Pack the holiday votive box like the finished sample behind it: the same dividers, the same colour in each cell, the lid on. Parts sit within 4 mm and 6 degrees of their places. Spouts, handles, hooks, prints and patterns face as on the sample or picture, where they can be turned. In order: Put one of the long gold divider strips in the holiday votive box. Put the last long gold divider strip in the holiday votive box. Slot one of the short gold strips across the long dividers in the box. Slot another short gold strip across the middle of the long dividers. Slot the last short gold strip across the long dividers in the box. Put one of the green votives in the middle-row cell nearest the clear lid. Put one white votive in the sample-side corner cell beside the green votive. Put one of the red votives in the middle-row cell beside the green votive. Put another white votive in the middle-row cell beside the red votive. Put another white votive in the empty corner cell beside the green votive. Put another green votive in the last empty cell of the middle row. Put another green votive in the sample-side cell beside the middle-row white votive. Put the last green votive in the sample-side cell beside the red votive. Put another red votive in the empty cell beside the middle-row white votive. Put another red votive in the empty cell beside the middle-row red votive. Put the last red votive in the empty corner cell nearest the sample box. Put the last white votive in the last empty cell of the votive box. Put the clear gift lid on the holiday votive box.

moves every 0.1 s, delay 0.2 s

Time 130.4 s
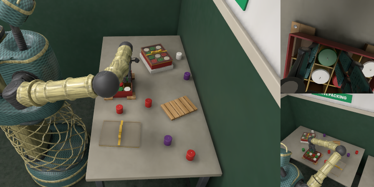C545 R479766546500600500504500400050e463675431

R497468513e497486508
R495473525e501490519
R494485537e504493533
R491496546e506497543
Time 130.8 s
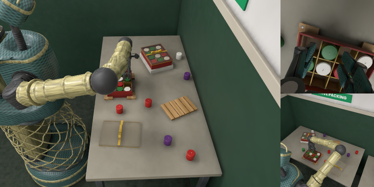C545 R478757548500600500504500400063e462670432

R490502551e506499548
R491505550e505501548
R491508548e505506546
R492511544e504508542
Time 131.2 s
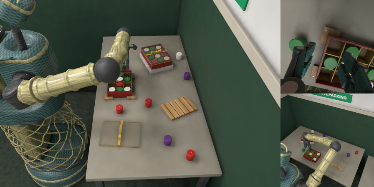C545 R474753567500600499504499400062e464668450

R494514532e503509531
R496515519
R498509507
hold
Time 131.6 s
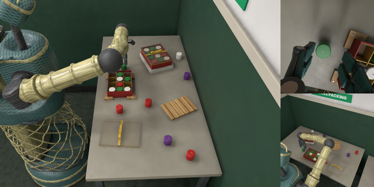C545 R471757584500600499504499400062e465671468

R500500500
R500500500
R500501500
R499507498
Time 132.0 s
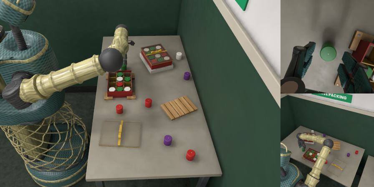C545 R470760587500600500504500400062e466672470

R498514497
R499515498
R500512500
hold
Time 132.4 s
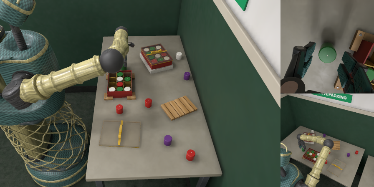C545 R470764586500600500504500400062e466673470

R499502500
R500500500501500500468
R500500500
R500500500500500500500
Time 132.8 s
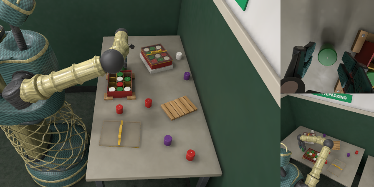C545 R470766586500600500504500400062e466674470

hold
R500498500
R500487499e499497496
R500475495e497491491
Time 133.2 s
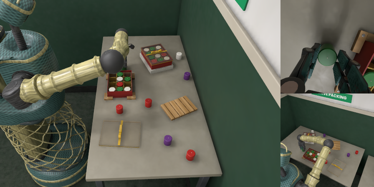C545 R470766586500600500504500400041e466674470

R502467484e495485480
R505465472e494483469
R507471461e494486460
R507481455e493489455
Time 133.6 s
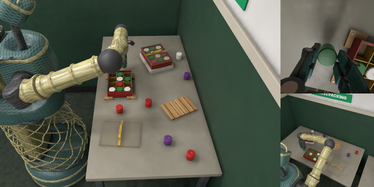C545 R471755582500600500504500400041e465671466

R508488452e493494453
R508493451e493498453
R508497450e492501453
R508499451e490502454
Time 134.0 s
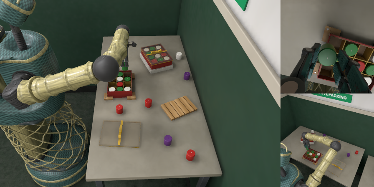C545 R474747562500600501504501400041e462666446

R508501453e490504457
R507503457e490505461
R505507468e493505472
R503509480e496505483
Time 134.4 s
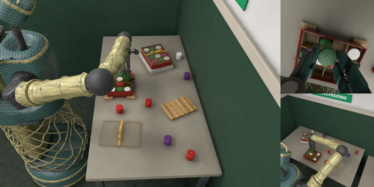C545 R478747541500600501504501400041e458667426

R502506492
hold
hold
hold
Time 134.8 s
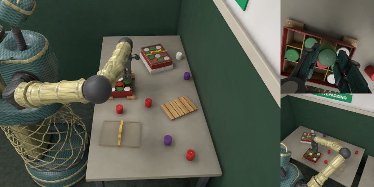C545 R479750533500600500504500400041e456669417

R499505501
R499511501
R500515501
R500517501
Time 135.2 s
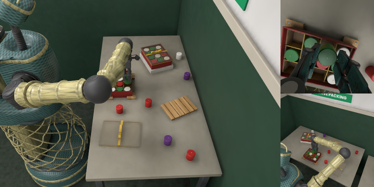C545 R479752533500600500504500400041e457669417

R500518500e505510501
R500517500e505511500
R500514500
R500510500
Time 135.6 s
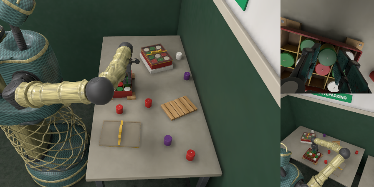C545 R479759534500600500504500400041e458672418

R500505501
R499503501500500500510
hold
R500500500
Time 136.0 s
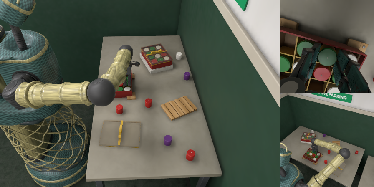C545 R479763534500600500504500400041e459675418

hold
hold
hold
hold
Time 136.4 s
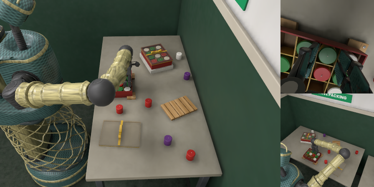C545 R479764534500600500504500400051e459675419

hold
R499488498
R498477493500501500511e492490490
R495477478500503500500e486491476
R492486461500506500500e480494461
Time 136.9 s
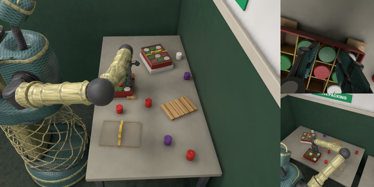C545 R479760533500600500504500400051e459674418

R490495451500508500500e476497454
R489501448500509500500e474502452
R489505448500509501500e473506452
R489507447499508501500e471507452
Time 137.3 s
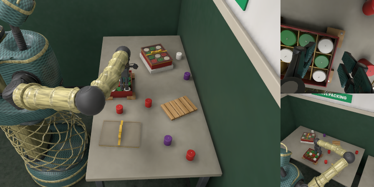C545 R476755519500600500496500400062e451671403

R489508447499508500500e470509456
R489508451499508500500e469510458
R491506461500507500500e473509466
R495504473500505500500e481507477
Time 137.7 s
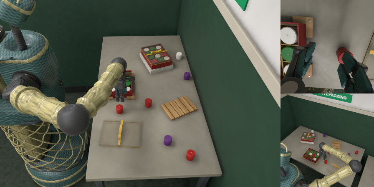C545 R472758496500600500483500401062e438674382

R497502486
R499501496
hold
hold
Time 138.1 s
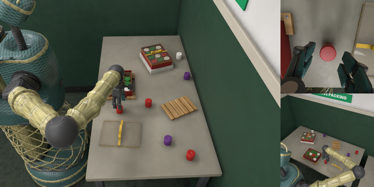C545 R469760483500600501476501403062e429677371

R500508500
R499515499
R499516499
R499513500
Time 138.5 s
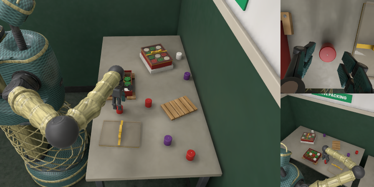C545 R469761483500600500476500403062e430678371

R499507501
hold
hold
R500500500500500500468
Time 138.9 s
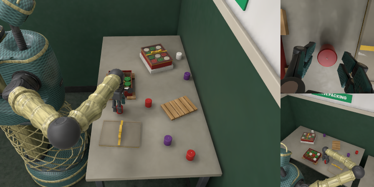C545 R469767483500600500476500403062e431679371

hold
hold
hold
hold
hold
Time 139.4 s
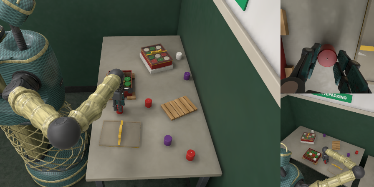C545 R469767482500600500476500403041e431679371

R499493502
R499481505e499494502
R497472513499498500500e503488509
R494470526499496501500e510482519
R491473538500495500500e516479528
